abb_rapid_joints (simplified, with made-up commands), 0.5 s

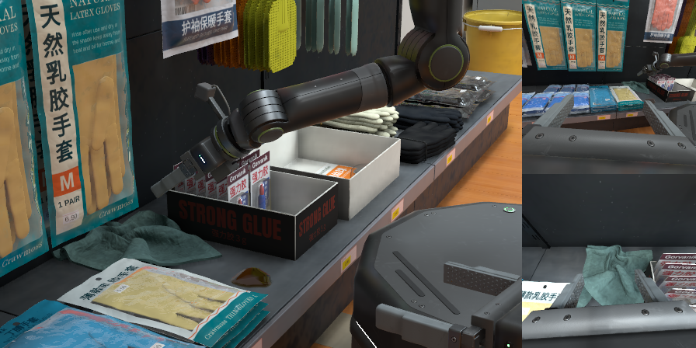R joints -6 -1 86 -45 -42 -119, 473 -338 146, 63 -48 -61, -61 -79 -1, 80. L joints -17 36 77 -44 70 -120, 355 337 263, 55 -83 -7, -84 -55 -4, 110. Torso joints 376. Camera 682 940 632, -26 -90 -35, -96 28 -1
T_ROB_R: MoveAbsJ [-6.5,-0.6,85.6,-44.6,-41.8,-119.5], v10, fine, tool0;
T_ROB_R: g_MoveTo 80.0;
T_ROB_L: MoveAbsJ [-17.2,36.3,76.9,-44.1,70.3,-119.7], v10, fine, tool0;
T_ROB_L: g_MoveTo 110.0;
Set_torso [376.3];

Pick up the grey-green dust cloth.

T_ROB_R: MoveAbsJ [6.5,3.4,52.2,-62.8,-31.6,-90.7], v300, fine, tool0;
T_ROB_L: MoveAbsJ [-17.2,36.3,76.9,-44.1,70.4,-119.8], v10, fine, tool0;
